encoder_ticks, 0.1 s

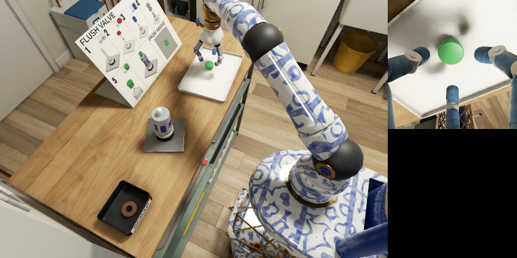R joints 21 54 -32 57 27 75 100, 554 -347 63, 0 0 -100, -85 -53 0, 60, tips 0 -38 146, 33 19 146, -33 19 147. Torso joints 484. Base. Camera 248 400 761, 26 -48 -84, -90 -44 -3
2284,2666,1686,2691,2351,2905,3190,60,0,-38,146,33,19,146,-33,19,147,484,0,0,2048

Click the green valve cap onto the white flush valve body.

2283,2672,1687,2692,2353,2897,3192,57,0,-35,147,31,18,146,-31,17,147,484,0,0,2048
